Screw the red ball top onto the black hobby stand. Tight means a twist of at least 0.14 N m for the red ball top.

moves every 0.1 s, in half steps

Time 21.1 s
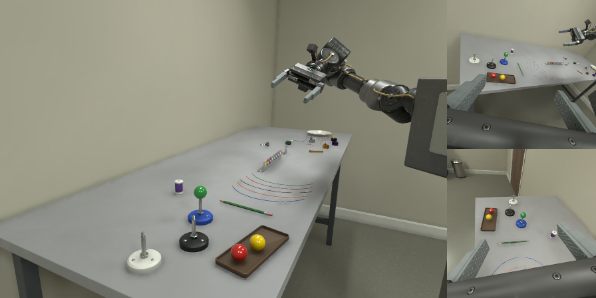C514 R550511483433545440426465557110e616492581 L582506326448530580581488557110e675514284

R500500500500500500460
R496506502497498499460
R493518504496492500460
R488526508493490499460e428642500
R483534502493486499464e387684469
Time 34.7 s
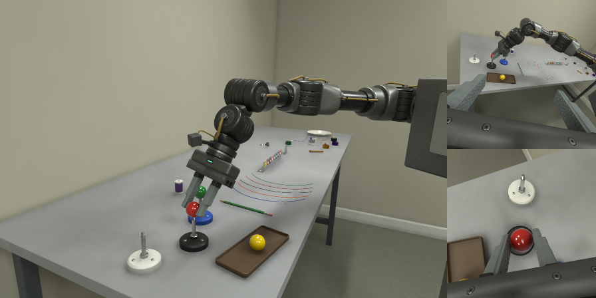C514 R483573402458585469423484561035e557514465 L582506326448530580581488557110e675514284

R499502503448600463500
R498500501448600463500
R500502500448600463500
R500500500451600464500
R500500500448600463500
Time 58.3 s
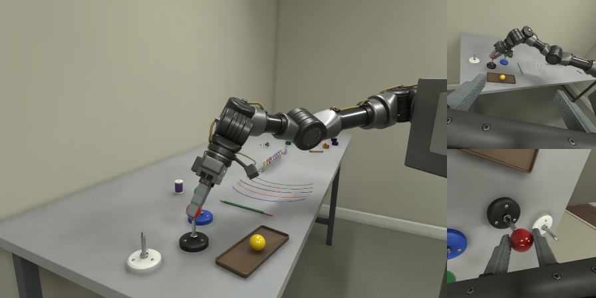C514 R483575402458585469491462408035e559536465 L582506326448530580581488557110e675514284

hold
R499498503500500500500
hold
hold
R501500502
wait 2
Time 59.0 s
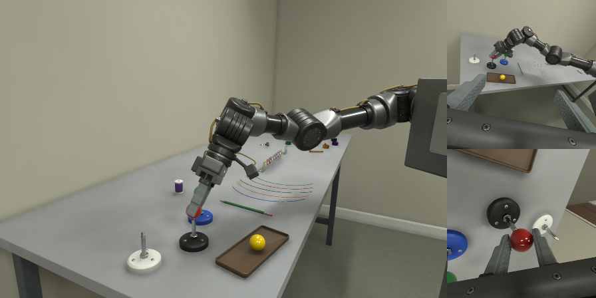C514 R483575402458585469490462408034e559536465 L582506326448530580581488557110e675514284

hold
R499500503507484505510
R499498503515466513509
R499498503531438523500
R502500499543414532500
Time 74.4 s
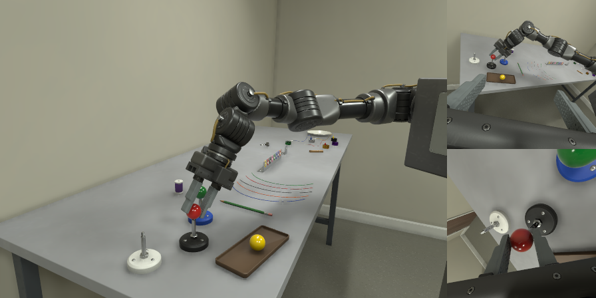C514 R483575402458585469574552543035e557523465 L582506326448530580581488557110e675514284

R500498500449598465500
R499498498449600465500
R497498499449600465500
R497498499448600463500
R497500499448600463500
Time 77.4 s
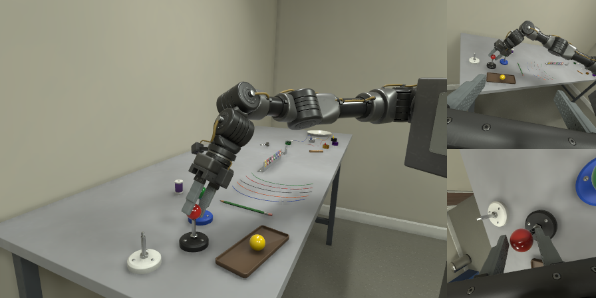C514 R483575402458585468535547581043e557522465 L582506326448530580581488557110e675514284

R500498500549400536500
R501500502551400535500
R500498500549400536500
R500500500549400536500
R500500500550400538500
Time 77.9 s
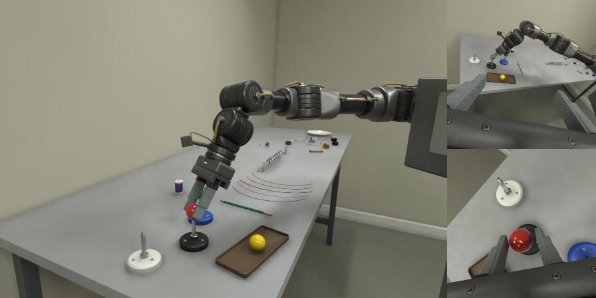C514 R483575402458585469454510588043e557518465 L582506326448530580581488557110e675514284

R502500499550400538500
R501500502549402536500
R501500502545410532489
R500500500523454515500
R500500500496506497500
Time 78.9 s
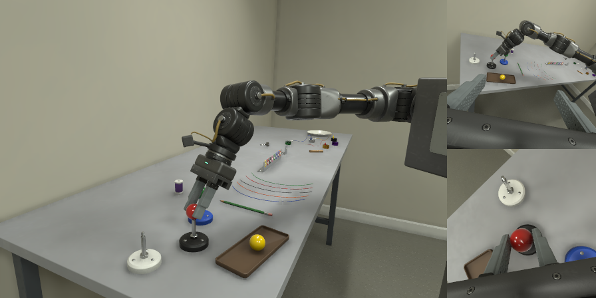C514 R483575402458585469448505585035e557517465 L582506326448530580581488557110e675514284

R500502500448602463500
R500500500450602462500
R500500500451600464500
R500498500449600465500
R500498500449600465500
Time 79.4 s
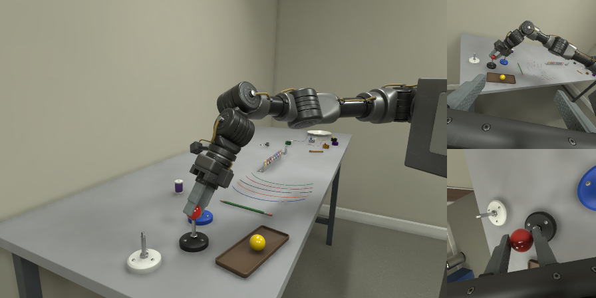C514 R483575402458585469546550573035e557522465 L582506326448530580581488557110e675514284

R500498500449598465500
R500498500449600465500
R500498500448600463500
R500498500449600465500
R498498501449600465500
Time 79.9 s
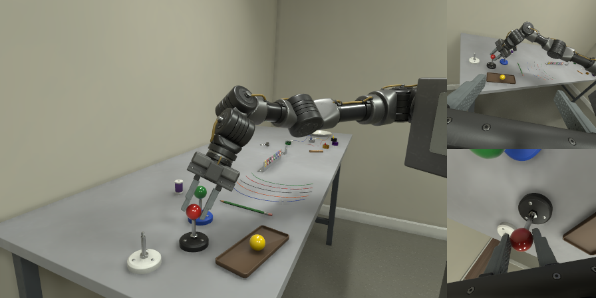C514 R483575402457585469590540485035e557527466 L582506326448530580581488557110e675514284

R498500501449600465500
R498500501448600463500
R498500501448600463500
R498502501448600463500
R498500501448600463500
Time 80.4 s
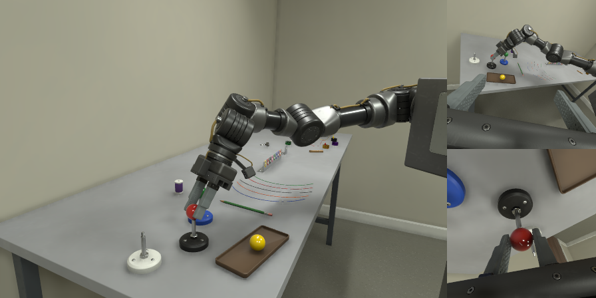C514 R483575402457585469546491412035e558533466 L582506326448530580581488557110e675514284

R498498501451600464500
R498500501454594465500e506524495
R500500500469562477500
hold
R500498500497504499500
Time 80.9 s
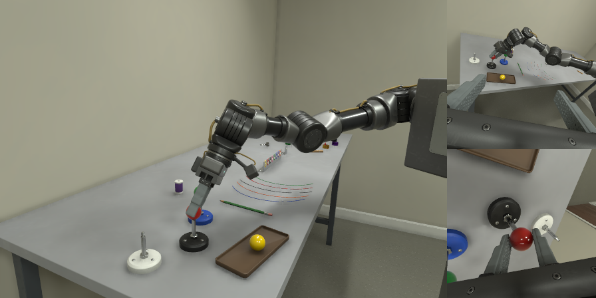C514 R483575402458586470491463408034e559538464 L582506326448530580581488557110e675514284

R500498500498500501500
hold
hold
R498500501507486505509
R500500500515468513500
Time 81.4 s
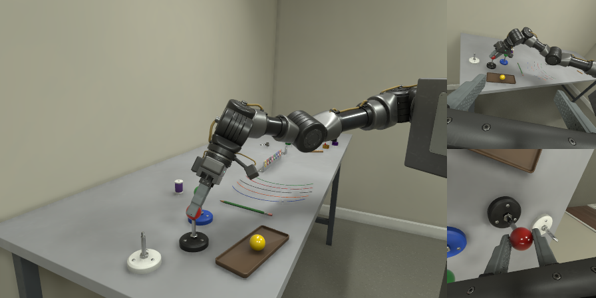C514 R483575402458585469498465406035e559538464 L582506326448530580581488557110e675514284

R500500500529440523500
R500500500542414531500
R500498500549402536500
R501500502549400536500
R501500502551400535500
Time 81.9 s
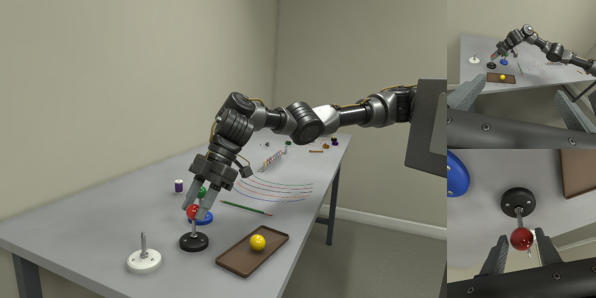C514 R483575402457585469570509429043e557532466 L582506326448530580581488557110e675514284

R501500502551402535500
R502498499549400536500
R500498500549400536500
R500498500549400536500
R500500500550400538500
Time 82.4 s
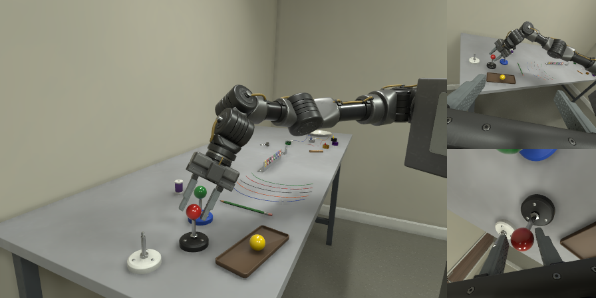C514 R483575402458585468585549518043e557526466 L582506326448530580581488557110e675514284

R501500502550400538500
R501500502551400535500
R500498500551400535500
R502498499549402536500
R500498500550400538500
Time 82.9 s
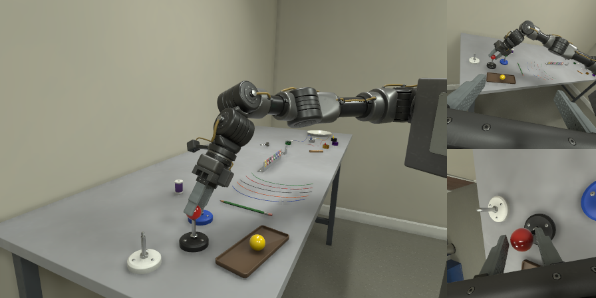C514 R483575402458585469517541589043e557521465 L582506326448530580581488557110e675514284

R498500501549400536500
R500500500549400536500
R502500499549400536500
R500500500549402536500
R500498500549400536500
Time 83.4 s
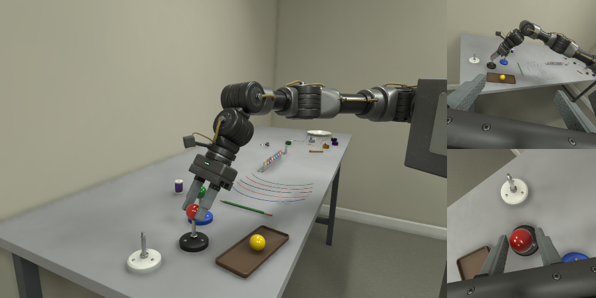C514 R483575402458585469432493573043e557517465 L582506326448530580581488557110e675514284

R501500502549400536500
R501500502545408533489
R501500502524454517500
R500498500496508497500
R500498500472556480500
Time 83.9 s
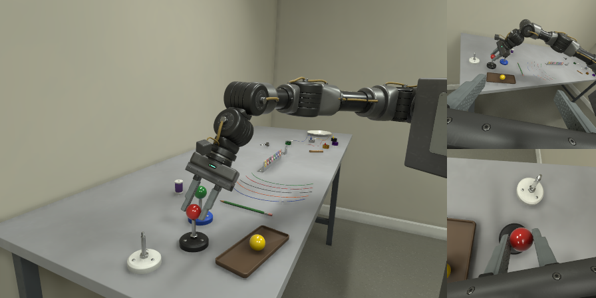C514 R483575402458585469413471539035e557514465 L582506326448530580581488557110e675514284

R498498501458584469500
R498500501451598464497
R498500501448602463500
R498500501449602465500
R500500500449600465500
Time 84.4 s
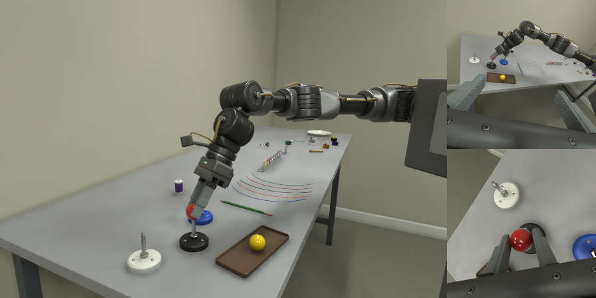C514 R483575402458585469474521594035e557518465 L582506326448530580581488557110e675514284

R500500500448600463500
R500500500448600463500
R500498500448600463500
R500498500449600465500
R500498500449600465500
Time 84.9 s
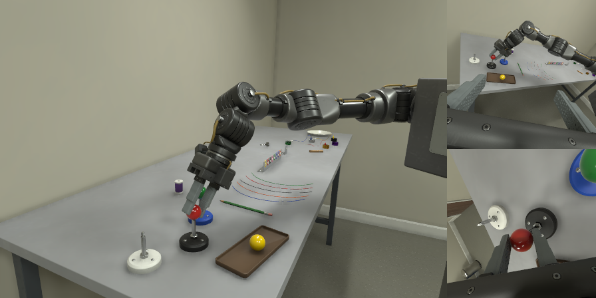C514 R483575402458585469561552559035e557522465 L582506326448530580581488557110e675514284

R500498500449600465500
R499498498449600465500
R499498498448600463500
R497498499448600463500
R497498499448600463500
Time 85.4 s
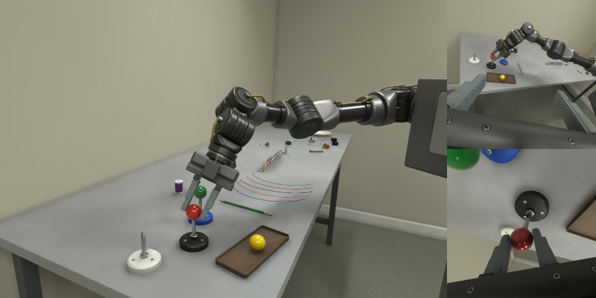C514 R483575402458585469589532466035e557528466 L582506326448530580581488557110e675514284

R497498499449600465500
R498498501449600465500
R498500501448600463500
R498500501448600463500
R498500501449600465500
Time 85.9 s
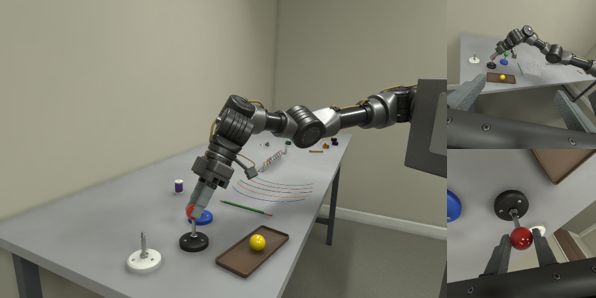C514 R483575402457585469529481406035e558535465 L582506326448530580581488557110e675514284

R500500500452594466500
R500500500469560477500
R500498500487524491500
hold
hold
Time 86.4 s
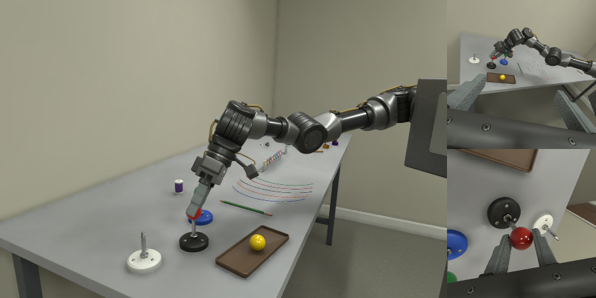C514 R483575402458585469490462408034e559539464 L582506326448530580581488557110e675514284

R500500500507484505509
R500500500515466513500
R500500500529440523500
R500500500542416531500
R500498500549402536500
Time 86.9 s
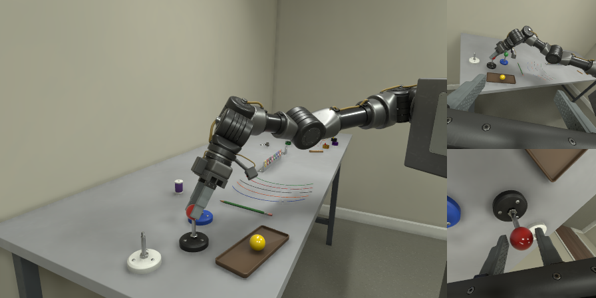C514 R483575402458585469540487409043e558535465 L582506326448530580581488557110e675514284

R501500502551400535500
R501500502550400538500
R500500500549400536500
R500500500549400536500
R500498500551402535500
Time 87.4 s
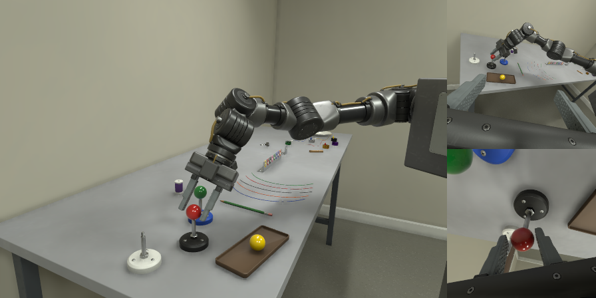C514 R483575402458585468590537478043e557529466 L582506326448530580581488557110e675514284

R503498501552400537500
R502498499550400538500
R500500500549400536500
R498500501549400536500
R500498500549400536500
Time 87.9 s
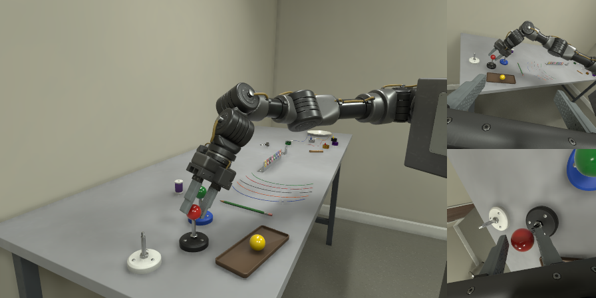C514 R483575402458585468551551569043e557523466 L582506326448530580581488557110e675514284

R501500502551400535500
R500500500549402536500
R500500500550400538500
R501500502550400538500
R501500502549402536500
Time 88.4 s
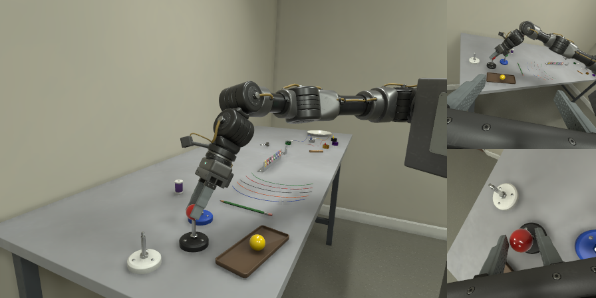C514 R483575402458585469462515591043e557519465 L582506326448530580581488557110e675514284

R500500500549400536500
R500498500549400536500
R502500499551400535500
R500500500545410533489
R500500500524454517500
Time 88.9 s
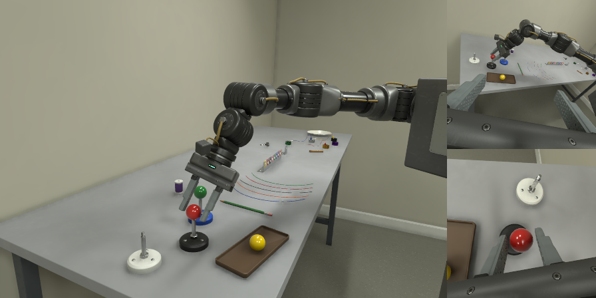C514 R483576402458585469411467530043e557515465 L582506326448530580581488557110e675514284

R501500502496508497500
R500500500472556480500
R498498501456584470500
R500498500451598464500
R498500501448602463497
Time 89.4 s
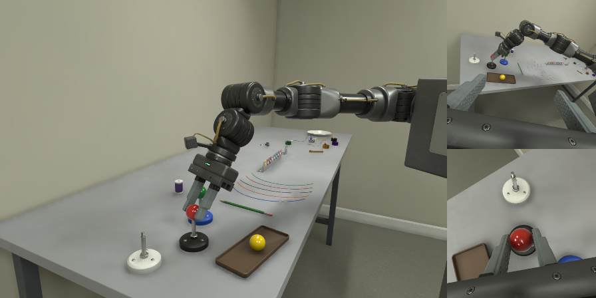C514 R483575402458585469441500580035e557517465 L582506326448530580581488557110e675514284

R500500500448600463500
R501500502448600463500
R501500502450600462500
R500500500450600462500
R500498500449600465500
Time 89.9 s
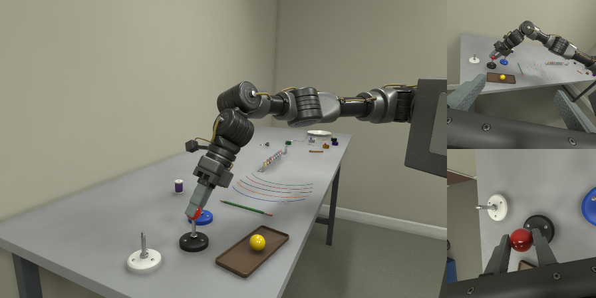C514 R483576402458585469529545584035e557521465 L582506326448530580581488557110e675514284

R500498500449600465500
R498498501449600465500
R498498501449600465500
R500498500449600465500
R500498500449600465500
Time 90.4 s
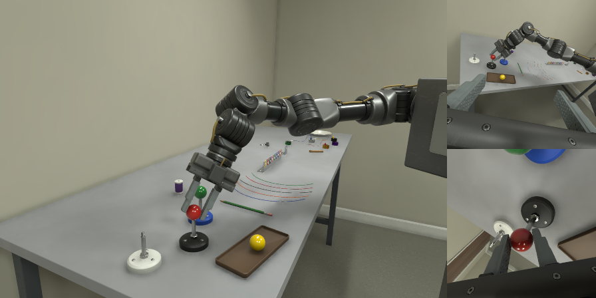C514 R483575402457585469589546505035e557526466 L582506326448530580581488557110e675514284

R498498501449600465500
R498500501448600463500
R498500501448600463500
R497498499451598464500
R498500501450600462500
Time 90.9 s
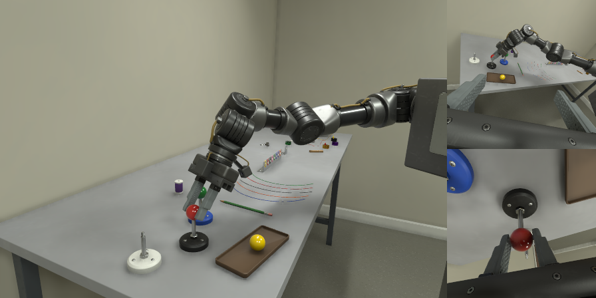C514 R483576402457585470561502421035e558532466 L582506326448530580581488557110e675514284

R498498501448600463500e504518498
R498498501447600464500
R498500501453594468500
R500500500469562477500
hold
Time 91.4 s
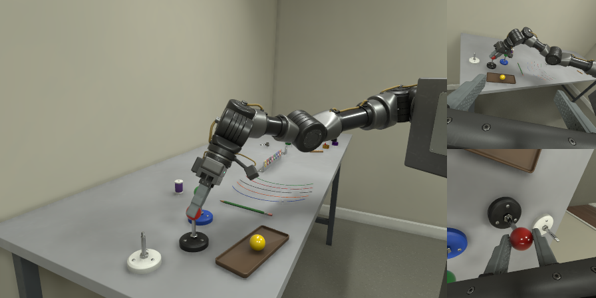C514 R483575402458585470491463408035e559538464 L582506326448530580581488557110e675514284

hold
R500500500498500501500
hold
hold
R500498500507486505509
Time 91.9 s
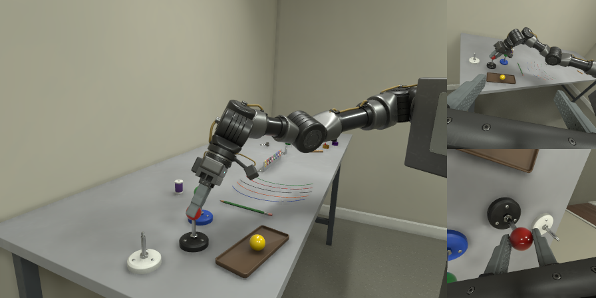C514 R483575402458585469491462408034e559538465 L582506326448530580581488557110e675514284

R500498500515466513500
R500500500529438523500
R500500500542416531500
R500500500549404536500
R501500502551400535500
